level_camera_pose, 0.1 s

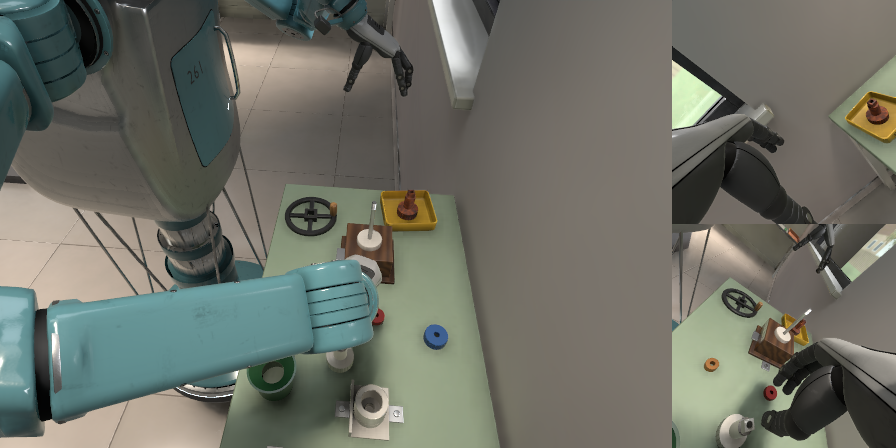R 30 479 268, 0 100 0, 42 0 91, 32, tips 15 24 125, 24 70 125, 6 70 125. L 92 403 750, 0 100 0, -100 0 7, 96, tips 15 12 123, 21 -106 124, 4 -106 125. Base. Camera 1387, 2 74 67, 100 -2 0
R507620317500600500542500591032t500500500i500500500m500500500 L523601437500600500400500507096t500500500i500500500m500500500 B500500500

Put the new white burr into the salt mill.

R505624312500600500543499590031
